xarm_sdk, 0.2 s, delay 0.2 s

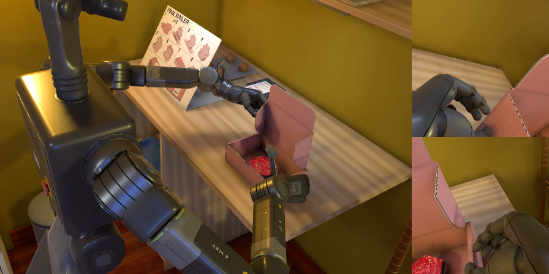R 522 -106 980, 32 71 -62, 91 -41 0, 18, tips 20 31 124, 21 64 126, 3 64 126, -13 65 121, -28 67 110. L 610 134 1038, 1 -90 -44, -100 -1 0, 15, tips 15 -32 124, 24 -62 125, 6 -62 125, -10 -40 66, -22 -39 60. Base. Camera -185 -773 1797, 44 69 -58, 86 -51 4
right.set_servo_cartesian([522.2, -105.7, 980.2, 179.8, -51.6, 65.9])
right.set_gripper_position(162)
right.move_thumb(19.9, 31.0, 124.1)
right.move_index(20.7, 64.4, 125.9)
right.move_middle(3.5, 64.3, 125.5)
right.move_ring(-12.8, 64.6, 121.4)
right.move_little(-27.5, 66.9, 109.6)
left.set_servo_cartesian([610.2, 134.4, 1038.3, -179.8, -63.9, -89.5])
left.set_gripper_position(137)
left.move_thumb(14.6, -31.6, 124.1)
left.move_index(24.0, -61.9, 125.2)
left.move_middle(6.3, -62.2, 125.3)
left.move_ring(-9.9, -40.0, 66.2)
left.move_little(-21.7, -39.3, 59.5)
base.move(0.0, 0.0, 0.0)

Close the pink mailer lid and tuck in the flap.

right.set_servo_cartesian([520.7, -105.7, 962.5, 180.0, -50.0, 65.5])
right.set_gripper_position(222)
right.move_thumb(-7.1, 24.2, 121.8)
right.move_ring(-12.8, 64.6, 121.3)
right.move_little(-27.5, 66.4, 109.5)
left.set_servo_cartesian([611.4, 100.8, 1037.3, -180.1, -63.9, -89.2])
left.set_gripper_position(141)
left.move_thumb(15.4, -31.2, 124.2)
left.move_index(24.0, -62.1, 125.2)
left.move_middle(6.3, -62.4, 125.4)
left.move_ring(-9.9, -40.0, 65.4)
left.move_little(-21.6, -39.3, 59.6)
